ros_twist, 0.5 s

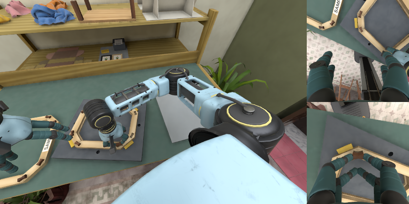R 347 -28 934, 0 0 -100, 30 95 0, 19, tips 18 -17 131, 19 18 131, -19 5 127, -19 -6 127. L 384 147 1104, 0 0 -100, 0 -100 0, 112, tips 19 66 131, 19 -66 131, -19 -66 131, -19 66 131. Base. Head -39 52. Camera 113 -46 1428, 48 -39 -79, -62 -78 0

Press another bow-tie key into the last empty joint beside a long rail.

right_twist: {linear: {x: 0.002, y: -0.004, z: -0.026}, angular: {x: 0.00, y: 0.00, z: 0.00}}
right_gripper: {position: 0.004}
right_thumb: {thumb_x: 0.000, thumb_y: 0.000, thumb_z: 0.000}
right_index: {index_x: 0.000, index_y: 0.000, index_z: 0.000}
right_middle: {middle_x: 0.000, middle_y: 0.000, middle_z: 0.000}
right_ring: {ring_x: 0.000, ring_y: 0.000, ring_z: 0.000}
left_twist: {linear: {x: 0.000, y: -0.001, z: 0.000}, angular: {x: 0.00, y: 0.00, z: 0.00}}
left_gripper: {position: 0.112}
left_thumb: {thumb_x: 0.000, thumb_y: 0.000, thumb_z: 0.000}
left_index: {index_x: 0.000, index_y: 0.000, index_z: 0.000}
left_middle: {middle_x: 0.000, middle_y: 0.000, middle_z: 0.000}
left_ring: {ring_x: 0.000, ring_y: 0.000, ring_z: 0.000}
cmd_vel: {linear: {x: 0.000, y: 0.000}, angular: {z: 0.000}}
head: {pan: 0.00, tilt: 0.00}
